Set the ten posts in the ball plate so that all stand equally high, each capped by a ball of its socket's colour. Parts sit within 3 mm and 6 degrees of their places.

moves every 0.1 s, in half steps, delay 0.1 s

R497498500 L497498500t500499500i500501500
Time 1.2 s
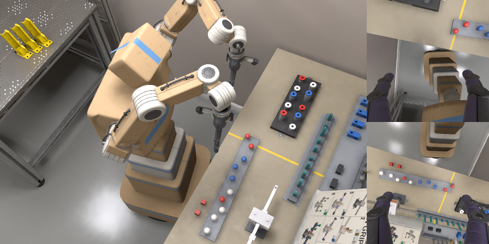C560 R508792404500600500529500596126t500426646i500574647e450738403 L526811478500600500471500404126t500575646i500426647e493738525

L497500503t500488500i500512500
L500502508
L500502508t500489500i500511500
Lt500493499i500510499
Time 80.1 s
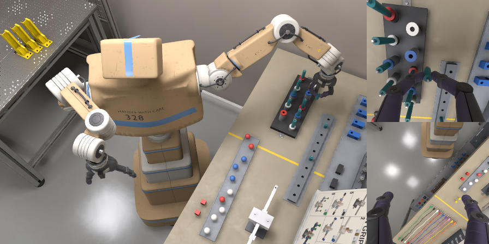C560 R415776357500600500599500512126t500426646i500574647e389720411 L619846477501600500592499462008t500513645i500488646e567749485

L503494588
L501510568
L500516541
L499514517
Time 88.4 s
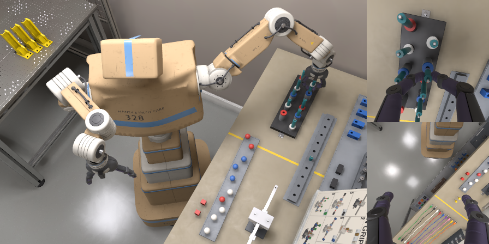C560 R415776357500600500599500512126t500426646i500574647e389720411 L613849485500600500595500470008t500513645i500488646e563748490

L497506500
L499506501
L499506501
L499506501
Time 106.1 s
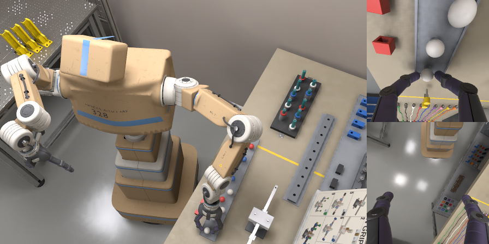C560 R361776369500600500599500486126t500426646i500574647e350720429 L491869335487591460595500470025t500520646i500478646e526765393

Lt500494500i500504500
L499494501t500496498i500506498
L499482501t500489495i500518493
L501466504t500481490i500529486
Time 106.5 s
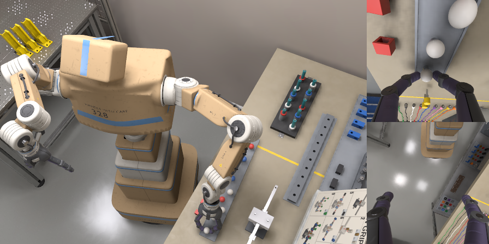C560 R361776369500600500599500485126t500426646i500574647e350720429 L491869335487591460595500470020t500516647i500479647e526765393

L512446522503490500500t500479490i500531485
L528436539506480500500i500531485
L548446562508474500500
L561466580508474500500
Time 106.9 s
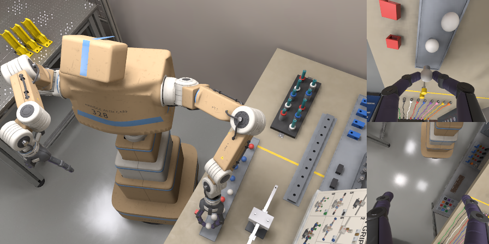C560 R361776369500600500599500486126t500426646i500574647e350720429 L494860339490591460597501477017t500515646i500481646e530760399

L567480586508474500500
L569486586507474499500
L554490570506478500500e548568578
L535492552504484499500e533558559
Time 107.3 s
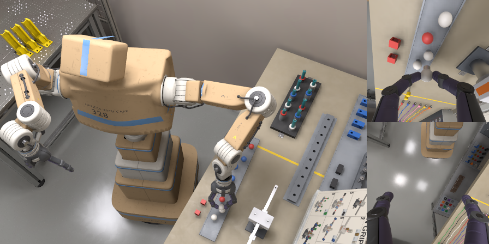C560 R362776369500600500599500485126t500426646i500574647e350720428 L508855356496593464600503496017t500515646i500481646e542764418

L528494545504488499500e514512541
L530492543504488499500e502466534
L541490555504484499500
L556490574504480499500
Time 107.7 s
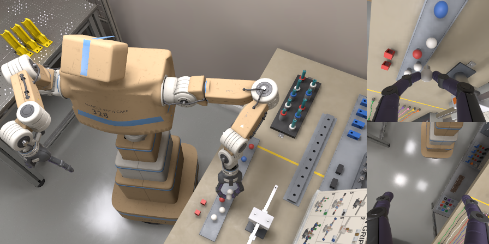C560 R361776369500600500599500485126t500426646i500574647e350720428 L515854365499594466600503506017t500515646i500481646e547768429

L567488586504476499500
L568488590506474500500
L568488590506474500500
L568488590504474499500
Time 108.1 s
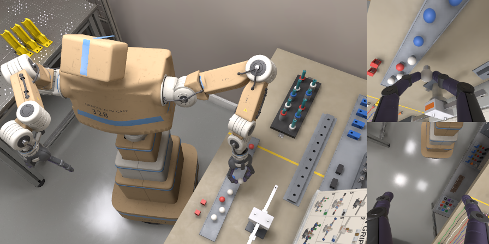C560 R361776369500600500599500485126t500426646i500574647e350720428 L529852382505595469597502523017t500515646i500481646e542751444

L568488590504474499500
L567488588504474499500
L567488588503474497500
L567488588503474497500
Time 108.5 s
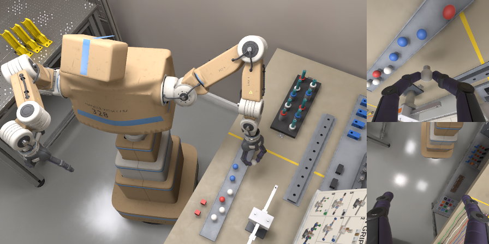C560 R361776369500600500599500485126t500426646i500574647e350720428 L544850401511596473591501541017t500515646i500481646e536743459

L567486588503474497500
L567486588501474499500
L562488584501474499500e475486526
L557490575501476499500e478458465
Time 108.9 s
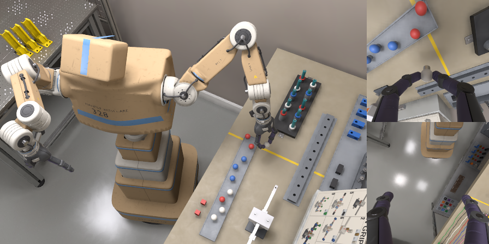C560 R361776369500600500599500485126t500426646i500574647e350720428 L558848420517596477581500558017t500515646i500481646e529740472

L557488575502478496500e484452439
L560486578500478494500e494474459
L565486584499474496500e502494482
L567488588499474496500e509504489
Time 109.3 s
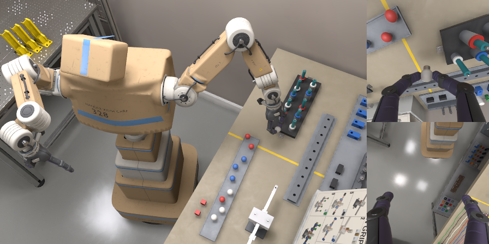C560 R361776369500600500599500486126t500426646i500574647e350720428 L571846436523595481570498571017t500515646i500481646e526732465

L568488593499474496500e513514502
L567488588499474496500
L565488587497474494500
L567488588497474494500
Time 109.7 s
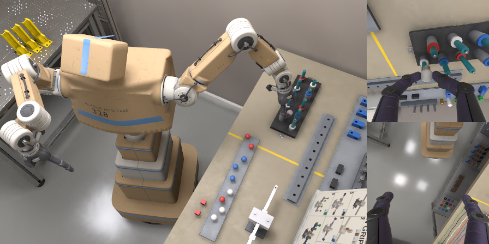C560 R362776369500600500599500485126t500426646i500574647e350720428 L586844455528595484555497583017t500515646i500481646e527735466

L568488590497472494500
L567488588499474493500
L565488587499474493500
L567488588497474494500
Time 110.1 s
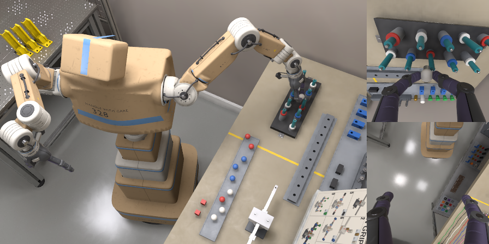C560 R362776369500600500599500485126t500426646i500574647e350720428 L601842474534593488538498592017t500515646i500481646e530742473

L565490584496474493500
L557494575496474493500
L546498564496474493500
L528502539499484493500
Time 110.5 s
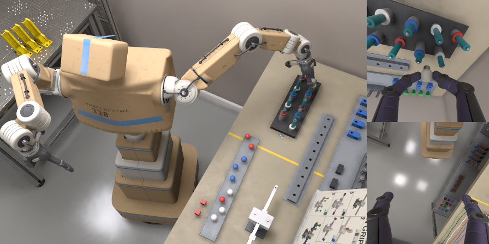C560 R362776369500600500599500485126t500426646i500574647e350720428 L615841492539592492520500598017t500515646i500481646e534755479

L515506522
L505506509
hold
hold
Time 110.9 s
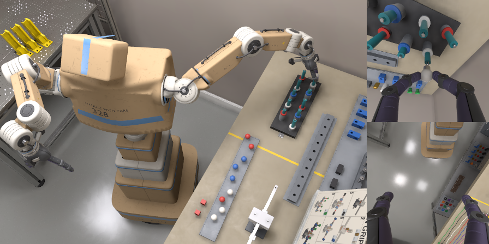C560 R361776369500600500599500485126t500426646i500574647e350720428 L620842497542590494513500599017t500515646i500481646e536761481

L497498500
L499498501
hold
hold
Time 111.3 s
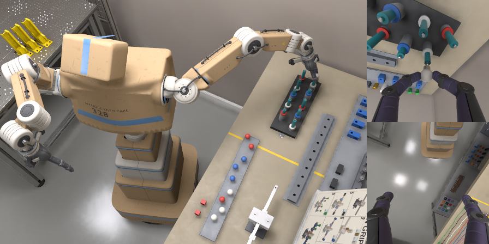C560 R362776369500600500599500485126t500426646i500574647e350720428 L620843497542590495513500599017t500515646i500481646e536761481

hold
hold
L496496498
hold
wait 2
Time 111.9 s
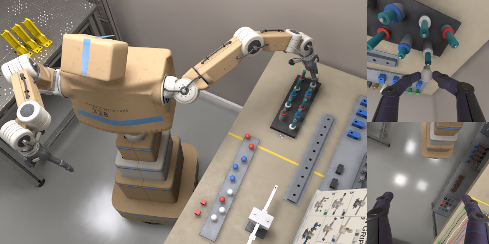C560 R361776369500600500599500485126t500426646i500574647e350720428 L620843497542590495513500599017t500515646i500481646e536761481

L497498503
L498500504
L498500504
L498502504
L498502504
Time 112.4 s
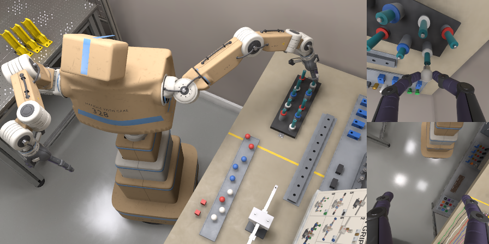C560 R362776369500600500599500485126t500426646i500574647e350720428 L620843498542590495513500599017t500515646i500481646e536762481

L497504503
L497504503
L499504501
L499504501
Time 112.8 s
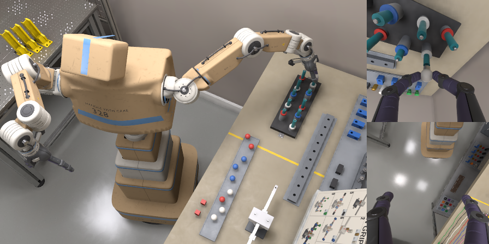C560 R362776369500600500599500485126t500426646i500574647e350720428 L620845498542590495513500599017t500515646i500481646e536763481

L497506500e500516508
Le500514508
hold
hold
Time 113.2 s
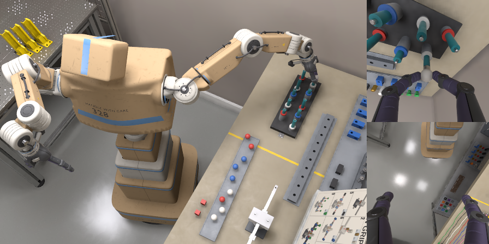C560 R362776369500600500599500485126t500426646i500574647e350720428 L620846498542590495513500599017t500515646i500481646e536765483

L497498500
hold
Lt500490496i500516494
L499498501t500499500i500501500
Lt500502500i500498500
L497496500t500504500i500496500
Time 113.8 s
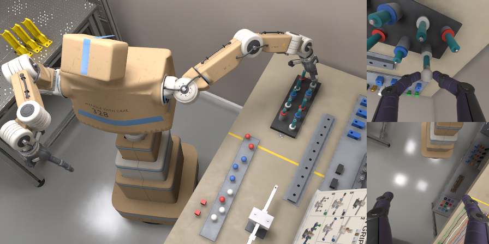C560 R361776369500600500599500485126t500426646i500574647e350720428 L620846498543590495513500599019t500516646i500480646e536765482

L497486500t500509500i500494500
L499472501t500510500i500493500
L489462491499500501500t500506500i500497500
L473458474498500504500
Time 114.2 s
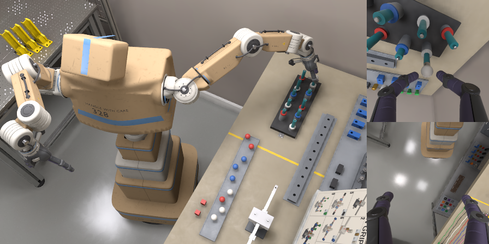C560 R362776369500600500599500485126t500426646i500574647e350720428 L620842497542591495513500599036t500526646i500473646e535761482

L455466449500498506500
L439484429500498508500e478430479
L430500417500500508500e480438475
L429510413500500508500
